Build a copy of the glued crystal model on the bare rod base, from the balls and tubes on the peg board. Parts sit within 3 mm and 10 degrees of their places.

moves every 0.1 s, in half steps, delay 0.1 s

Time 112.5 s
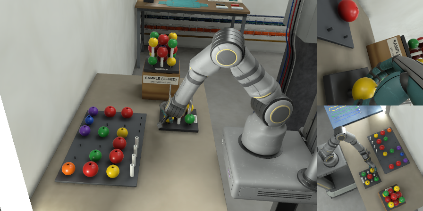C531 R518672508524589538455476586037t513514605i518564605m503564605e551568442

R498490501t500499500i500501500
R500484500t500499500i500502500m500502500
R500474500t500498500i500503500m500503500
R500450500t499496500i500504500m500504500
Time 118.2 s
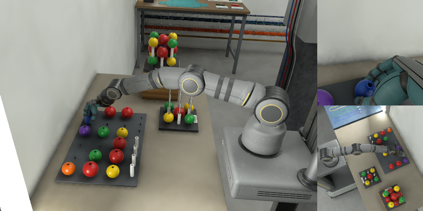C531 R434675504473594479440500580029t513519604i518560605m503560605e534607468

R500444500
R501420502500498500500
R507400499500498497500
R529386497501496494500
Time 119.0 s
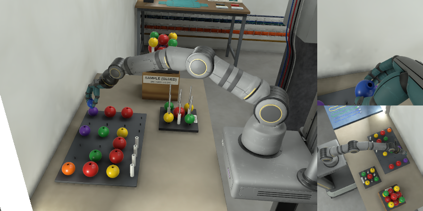C531 R439652504476595479438501579029t513519604i518560605m503561605e540587467

R626396495501486492500t500515497i500489498
R632404497501486494500
R639412502499486498500
R644422505498488501500
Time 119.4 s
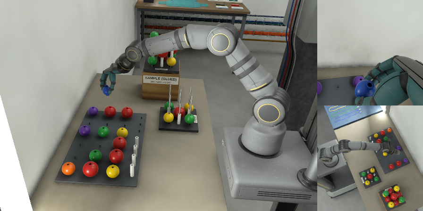C531 R457636503480596479433502574028t512519604i518559605m503561605e555568467

R648430510497488505500
R648442513497490505500
R646454517496492508500
R644466521497494505500
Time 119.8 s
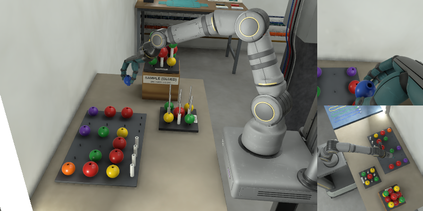C531 R478625504479595477429501570028t512519604i518559605m503561605e574556464

R644478527497496505500
R646494533
R648510538t503515496i499490497
R646530545
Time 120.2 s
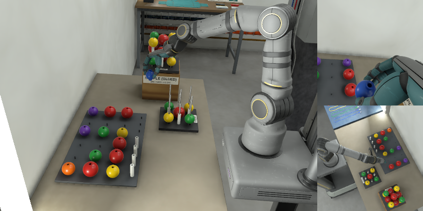C531 R500621508477594475427500569028t512519604i518559605m503561605e587551455

R640546550
R620560551
R598566546
R567560538
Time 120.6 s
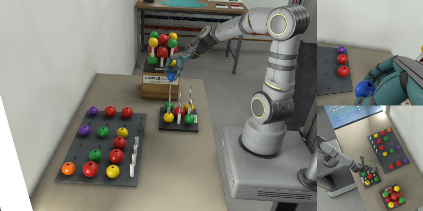C531 R521626515476594475427500568028t513519604i518559605m503560605e591551451

R543548527
R523532515
hold
hold
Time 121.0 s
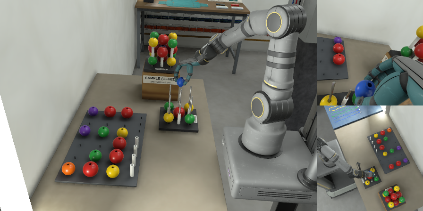C531 R530634519477594475427500568028t513519604i518559605m503560605e591551455

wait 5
R497500500
hold
hold
R497506500
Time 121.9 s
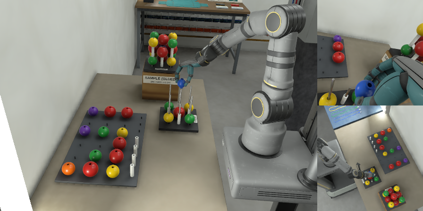C531 R530635519477594475427500568028t513519604i518559605m503560605e591551455

R497512500
R497520500
R497526500
R497536500
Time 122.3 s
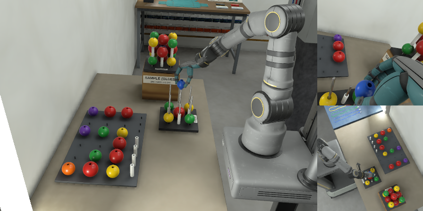C531 R530637519477594475427500568028t513519604i518559605m503560605e591551456

R497550500
R497570500
R497586500
R497594500
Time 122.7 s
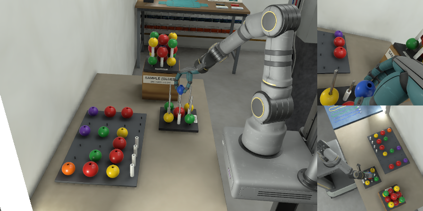C531 R530644519477594475427500568029t513518604i518559605m503560604e590552460

R497592500
R497576500
R497556500e498518548
hold
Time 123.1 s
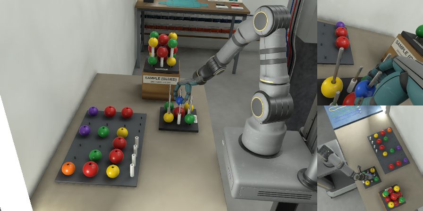C531 R530657519477594475427500568029t513518604i518558605m503560604e587555469

R498516501
hold
hold
hold
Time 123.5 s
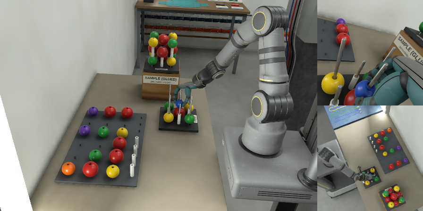C531 R530660519477594475427500568029t513518604i518558605m503560604e587556473

hold
R497498500t501508499i499495499m501498500
R497494500t499500500i500499500m500499500
R497492500t500499500i500501500m500501500
R497490500t500499500i500502500m500502500
R497484500t501499500i500503500m500503500
R498474501t501498500i500503500m500503500
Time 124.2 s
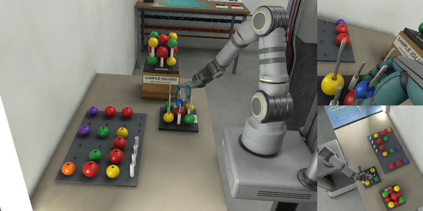C531 R530659519477594475427500568032t513515605i518560605m503561605e588556473

R500450500t500497500i500504500
R500424500m500502500
R500402500m500502500
R497392500500498500500t500498500i500503500m500503500
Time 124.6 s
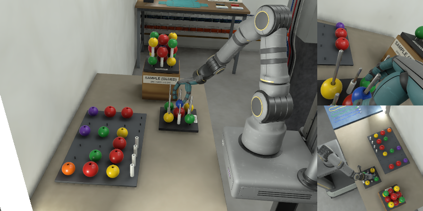C531 R530654519477594475427500568038t513513605i518564605m503564605e588554468

R482400500t500493500i500508500m500508500
R460418502503496500500t500490500i500511500m500511500
R424444503503492500500
R392466504504488499500
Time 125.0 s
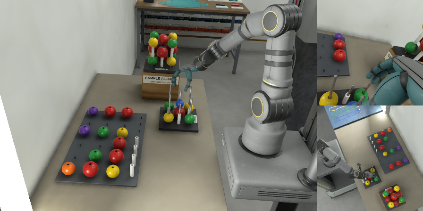C531 R528639519477594475426500568052t513507605i518572605m503572605e590551458

R366488504506484498500
R350506504507482496500
R344522502510480497500
R344534502513480494500
